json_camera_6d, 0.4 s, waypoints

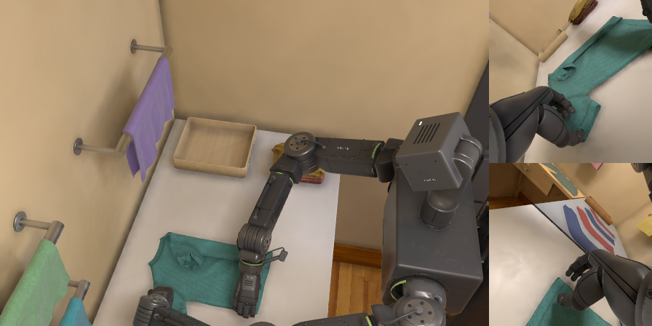R 21 383 1389, 1 67 74, -20 73 -66, 30, tips 13 18 104, 18 61 105, 3 61 105, -11 61 102, -23 63 91. L -205 391 1381, -5 67 74, -6 74 -67, 32, tips 13 -17 105, 18 -62 105, 4 -61 105, -10 -62 102, -23 -63 91. Base. Camera 2121, 0 -67 -75
{"right": {"position": [0.021, 0.383, 1.389], "rotation": [0.980, 0.143, -0.136, -0.197, 0.729, -0.656], "gripper": 0.030, "thumb": [0.013, 0.018, 0.104], "index": [0.018, 0.061, 0.105], "middle": [0.003, 0.061, 0.105], "ring": [-0.011, 0.061, 0.102], "little": [-0.023, 0.063, 0.091]}, "left": {"position": [-0.205, 0.391, 1.381], "rotation": [0.997, 0.075, 0.000, -0.056, 0.739, -0.671], "gripper": 0.032, "thumb": [0.013, -0.017, 0.105], "index": [0.018, -0.062, 0.105], "middle": [0.004, -0.061, 0.105], "ring": [-0.010, -0.062, 0.102], "little": [-0.023, -0.063, 0.091]}, "base": [0.000, 0.000, 0.000]}

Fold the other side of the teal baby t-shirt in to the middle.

{"right": {"position": [0.021, 0.394, 1.402], "rotation": [0.981, 0.146, -0.126, -0.193, 0.722, -0.664], "gripper": 0.030, "thumb": [0.013, 0.018, 0.104], "index": [0.017, 0.062, 0.105], "middle": [0.003, 0.061, 0.105], "ring": [-0.011, 0.061, 0.102], "little": [-0.024, 0.062, 0.092]}, "left": {"position": [-0.206, 0.396, 1.399], "rotation": [0.997, 0.073, -0.001, -0.055, 0.746, -0.664], "gripper": 0.032, "thumb": [0.013, -0.017, 0.105], "index": [0.018, -0.062, 0.105], "middle": [0.004, -0.061, 0.105], "ring": [-0.010, -0.062, 0.102], "little": [-0.024, -0.064, 0.092]}, "base": [0.000, 0.000, 0.000]}
